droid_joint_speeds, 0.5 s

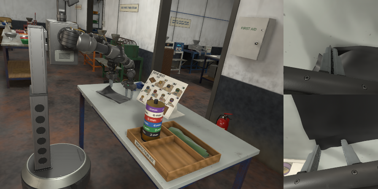R joints 77 -12 -128 38 -57 19 -58, 601 -36 20, 0 0 -100, -45 89 0, 48. L joints 82 20 -113 92 -64 -9 3, 498 168 57, 0 0 -100, 37 -93 0, 3. Torso joints 824. Base. Camera -119 -1567 654, 46 82 -34, 89 -45 12

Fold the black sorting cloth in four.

[-0.04, -0.03, -0.05, -0.09, 0.02, 0.05, -0.02, 0.56, 0.00, 0.00, 0.00, -0.01, 0.00, 0.00, -0.01, 1.00, 0.000, 0.000, 0.000, 0.000]
